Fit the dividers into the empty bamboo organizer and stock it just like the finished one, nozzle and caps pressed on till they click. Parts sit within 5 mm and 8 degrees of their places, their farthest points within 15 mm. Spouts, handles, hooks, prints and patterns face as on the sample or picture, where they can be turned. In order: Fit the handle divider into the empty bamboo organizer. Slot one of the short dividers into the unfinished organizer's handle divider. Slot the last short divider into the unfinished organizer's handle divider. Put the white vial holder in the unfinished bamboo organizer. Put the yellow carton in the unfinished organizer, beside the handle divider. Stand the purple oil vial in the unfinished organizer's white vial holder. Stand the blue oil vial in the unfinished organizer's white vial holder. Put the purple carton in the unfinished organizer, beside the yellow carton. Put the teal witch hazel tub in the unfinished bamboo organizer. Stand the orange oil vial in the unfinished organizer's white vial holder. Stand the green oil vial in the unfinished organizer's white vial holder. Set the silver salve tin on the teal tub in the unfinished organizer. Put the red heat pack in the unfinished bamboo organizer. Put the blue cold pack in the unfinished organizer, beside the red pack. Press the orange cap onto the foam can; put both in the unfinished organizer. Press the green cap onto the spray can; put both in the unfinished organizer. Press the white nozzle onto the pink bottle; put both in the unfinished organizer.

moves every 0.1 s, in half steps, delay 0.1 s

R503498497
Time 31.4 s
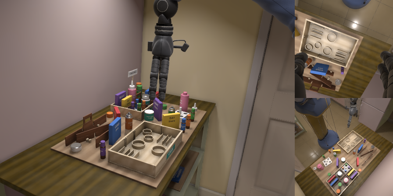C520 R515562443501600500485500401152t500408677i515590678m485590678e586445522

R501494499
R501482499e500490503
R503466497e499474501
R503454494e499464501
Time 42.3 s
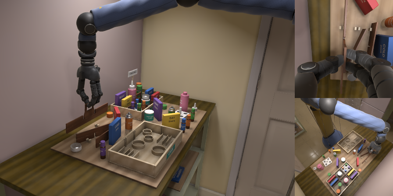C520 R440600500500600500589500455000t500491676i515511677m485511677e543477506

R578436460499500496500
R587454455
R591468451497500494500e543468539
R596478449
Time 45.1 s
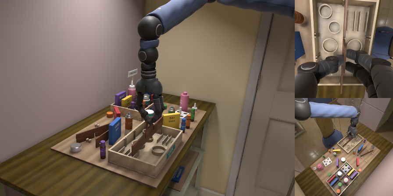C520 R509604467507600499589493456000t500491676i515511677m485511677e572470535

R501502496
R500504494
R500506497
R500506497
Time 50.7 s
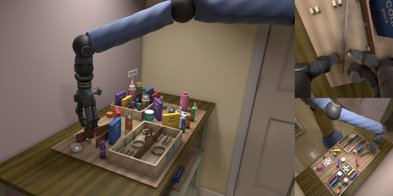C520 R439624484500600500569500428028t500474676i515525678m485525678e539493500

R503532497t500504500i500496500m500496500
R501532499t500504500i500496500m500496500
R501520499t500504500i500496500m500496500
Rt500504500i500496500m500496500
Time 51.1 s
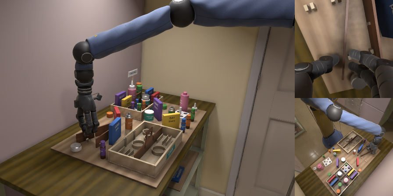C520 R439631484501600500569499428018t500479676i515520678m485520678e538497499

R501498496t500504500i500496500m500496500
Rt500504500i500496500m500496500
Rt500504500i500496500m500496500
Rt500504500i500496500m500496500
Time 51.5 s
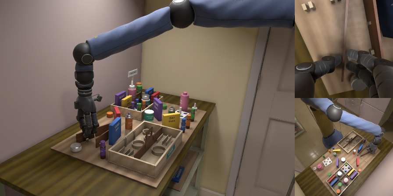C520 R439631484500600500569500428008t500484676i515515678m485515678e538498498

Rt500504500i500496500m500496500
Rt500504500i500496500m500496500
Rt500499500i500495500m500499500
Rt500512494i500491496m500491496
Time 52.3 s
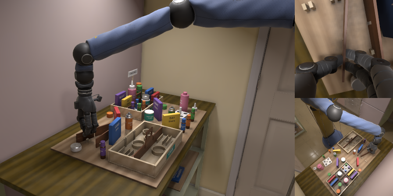C520 R439631484500600500569500428000t500489675i515510677m485510677e538498498

Rt500532480
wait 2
R501480499
R503458497
R503436497500502500500
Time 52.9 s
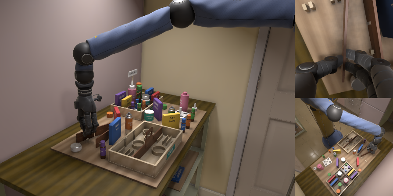C520 R439630484500600500569500428000t500489675i515510677m485510677e538497499

R506418497
R510402496500504500500
R518394496500510500500e517440520
R535404496499518499500e526442530
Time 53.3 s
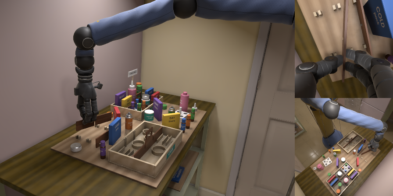C520 R440613484500600500568500427000t500489675i515510677m485510677e541486504

R551422495497526500500
R561456494497532500500
R565486495497536500500
R568504493497536500500
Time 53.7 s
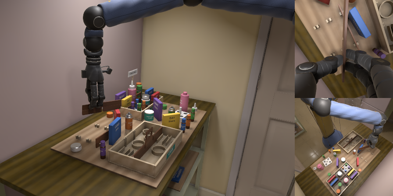C520 R451597483498600499550500413000t500489675i515510677m485510677e553476518

R568506493497536500500
R568504493497536500500
R569502494497536500500
R569502494497536500500e543514542
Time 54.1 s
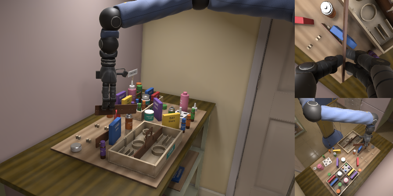C520 R464598483497600498528499404000t500489675i515510677m485510677e562479527

R569504494497536500500e542508538
R567504494497536500500e538492530
R567504494496536499500e540486530
R565502493496536499500e543500533
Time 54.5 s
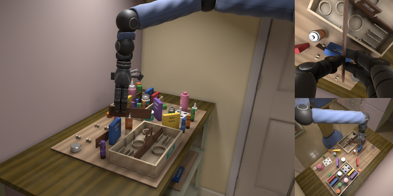C520 R479600482496600498500498400000t500489675i515510677m485510677e572479536

R568502493497536500500e545516535
R569506494497536500500e547520535
R567512494496534499500e545522532
R559536495496530499500e536536526
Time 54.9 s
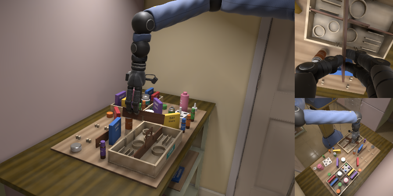C520 R496601481494600497469495405000t500489675i515510677m485510677e584481545

R547554494497526500500e528544520
R528556495497516500500t500532481i500474486e517544512
R511540497e504530504
R503518497
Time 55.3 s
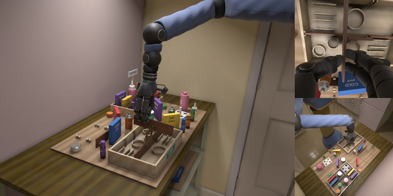C520 R504611481494600495455493411000t500489675i515510677m485510677e588487548

hold
hold
hold
hold
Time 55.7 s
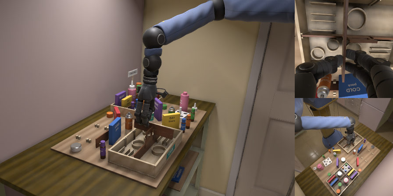C520 R505614481494600495455493411000t500489675i515510677m485510677e588489548

hold
R499496496
R499494496
hold
hold
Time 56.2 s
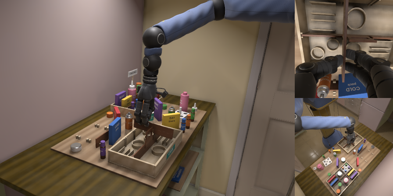C520 R504614481494600495455493411000t500489675i515510677m485510677e588489548

hold
R503502497
R501508496
R501508496
R501506496
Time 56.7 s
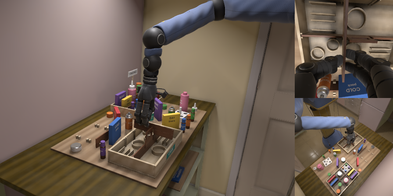C520 R504615480494600495455493411000t500489675i515510677m485510677e588489548

R501504499
R501504499
R503502497
R504502496
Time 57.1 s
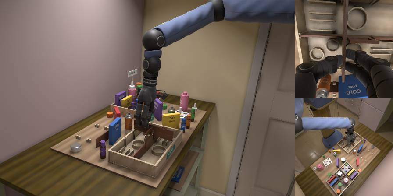C520 R504616481494600495455493411000t500489675i515510677m485510677e588490548

R503508497
R503512497
R500512497
R499508499
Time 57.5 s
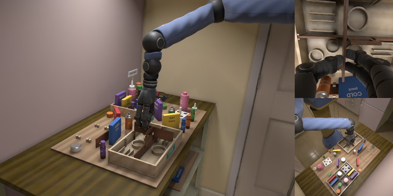C520 R505618480494600495455493411000t500489675i515510677m485510677e588492548

R499504499
hold
hold
R499510499
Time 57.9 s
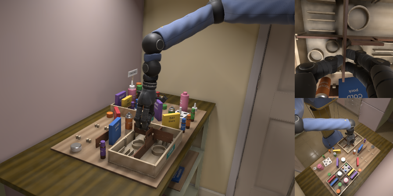C520 R504620481494600495455493411000t500489675i515510677m485510677e587493548

R497520500499502501500
R497526500
R497528500500500500500
R497528500
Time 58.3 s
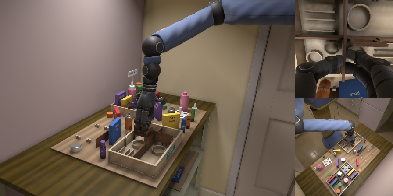C520 R504623481494600494454492412000t500489675i515509677m485510677e587495548

R499526499
R499522499
R499520499
hold
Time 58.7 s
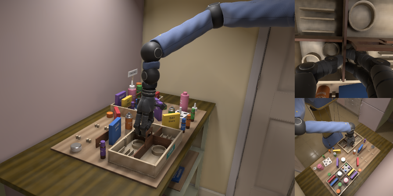C520 R504629481495600494454492411000t500489675i515509677m485510677e586499547

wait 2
Rt500517491i500487494m500486494
Rt500501500i500499500m500499500
R499502499t500499500i500501500m500501500
R499498499t500497500i500502500m500503500
R500484497t500497500i500503500m500503500
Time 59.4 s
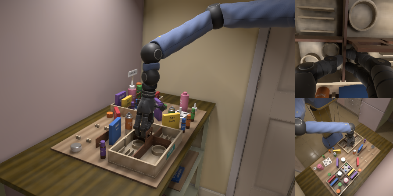C520 R504630481494600494454492411002t500487676i515511677m485512678e586499547

R500462497500502500500t500492500i500509500m500508500
R493434496500508500500t500487500i500512500m500511500
R483420494500516500500t500490501i500510501
R473432492499526499500i500506501m500506501
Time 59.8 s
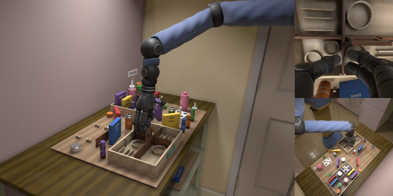C520 R503622481494600494452492413016t500480676i515518677m485519677e587496548

R465454492499532499500e479480490
R462470495500536497500
R462476492500536497500i500501500
R463482491499536499500
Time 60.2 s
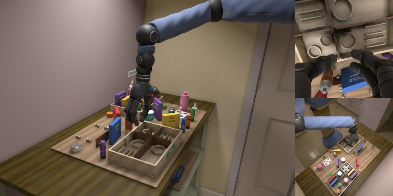C520 R496611480494600495433492426028t500474676i515524678m485525678e583491545

R462484492499536499500
R462486492499536499500
R462488492501536499500
R463490491501536499500e466500477
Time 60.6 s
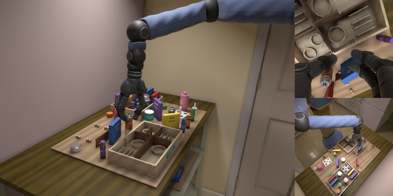C520 R487608479494600495415493448028t500474676i515525678m485525678e578492541

R463490491501536499500
R462490492500536500500
R463494494499536499500
R463492494500536497500
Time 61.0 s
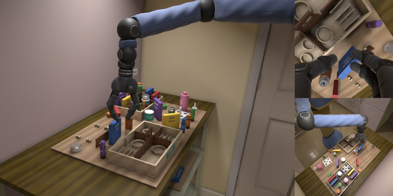C520 R479607478495600497404494473028t500474676i515525678m485525678e571492536

R462494492501536499500
R462496492501536499500
R463496491500536497500
R463500494501536499500
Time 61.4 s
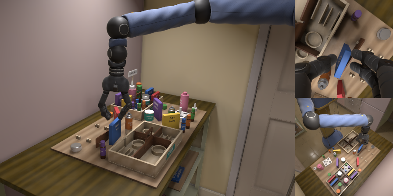C520 R470606477497600498400497501028t500474676i515525678m485525678e564494531

R462506492501536499500
R462514492500536497500
R465526492503534497500
R470548492503530497500e447442445
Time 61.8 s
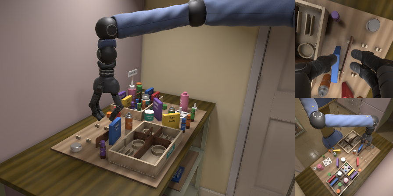C520 R461608476499600498404499529028t500474676i515525678m485525678e557497524

R477564494501524499500e451450450
R486554500501514501500
R499542499
R503520500
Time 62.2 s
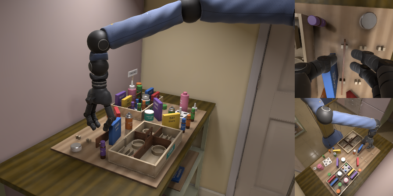C520 R456620475501600500411501545028t500474676i515525678m485525678e549493515

hold
R501498496500500500500
hold
R500500494t500504500i500496500m500495500
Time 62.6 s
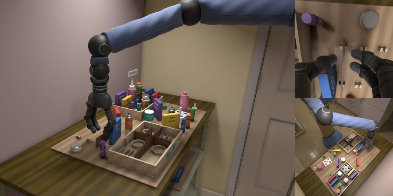C520 R456623475500600500411501545028t500474676i515525678m485525678e549495514

R502514493i500495500m500494500
R502528490t500505500i500495500
R502532493t500505500i500495500m500494500
R500528497i500495500m500494500
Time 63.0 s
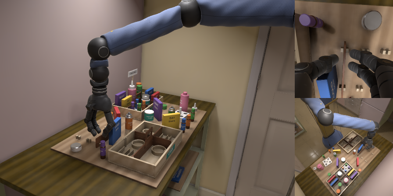C520 R456628474501600500411501545019t500478676i515520678m485519678e548499513

R501518499t500504500i500495500m500494500
Rt500504500i500495500m500494500
Rt500504500i500495500m500494500
Rt500504500i500495500m500494500
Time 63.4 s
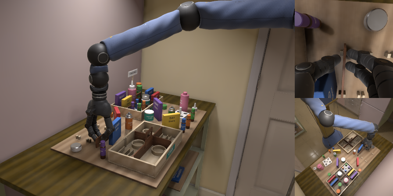C520 R456631474501600499411501545008t500484676i515514678m485513679e548501513

Rt500504500i500495500m500495499
Rt500499500i500495500m500499499
Rt500507497i500495498m500493497
Rt500520490i500486493m500482492
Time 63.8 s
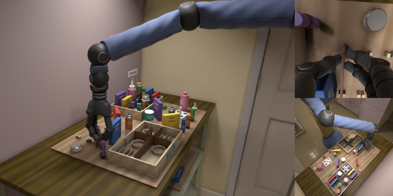C520 R456631474500600500411501545003t500485677i515510679m485510679e548501513

Rt500533481i500477487m500473486
Rt500535479i500474485m500471484
R501494496m500471484
R501478496m500470484
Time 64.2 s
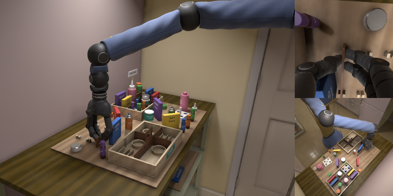C520 R456631474500600500411500545000t500488675i515509677m485509678e548501513

R503460497t500533480
R503440497
R504424496500498500500
R506406494500496500500
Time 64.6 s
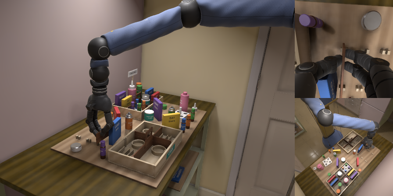C520 R456624474500600500411500545000t500488675i515509677m485509678e549497515

R511400492499492499500e508440509
R526416486499482499500e511424509
R538440482499472499500e514432509
R547466480499466499500e517454512
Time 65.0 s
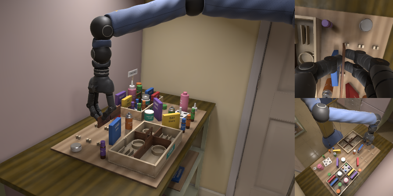C520 R459605473500600499407500538000t500488675i515509677m485509678e553483518

R551492478499464499500
R550496480499464499500
R550498480499466499500
R550498480497466500500
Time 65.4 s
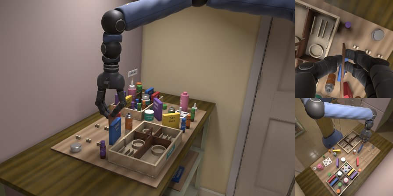C520 R470601469500600498401500512000t500488675i515509677m485509678e557475522

R550496477497464500500
R550494477497464500500e515488513
R548496478499466499500e515486513
R548496478500466500500e515490513
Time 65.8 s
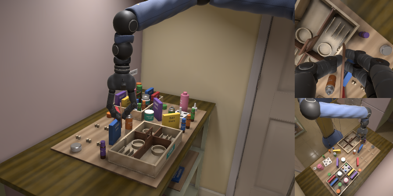C520 R481600465500600497401499485000t500488675i515509677m485509678e562473527

R550498480499464501500e520496517
R550496480497464500500
R550496480497466500500e521510522
R550496477499466501500
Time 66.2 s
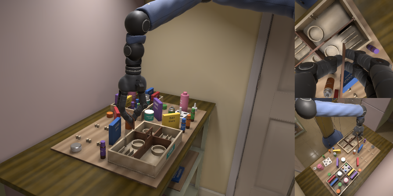C520 R493600460500600495410498456000t500488675i515509677m485509678e568471531

R550496480499464501500
R550496477499464501500
R550496477499466501500
R550496480499466501500
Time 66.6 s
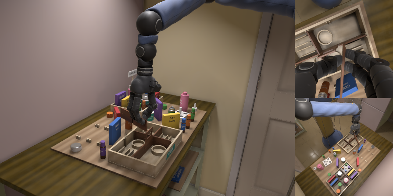C520 R502600456499600494423496436000t500488675i515509677m485509678e571470534

R550496480497464500500e515494510
R548500478497464500500e511492506
R546508478499468501500
R536536482500476500500
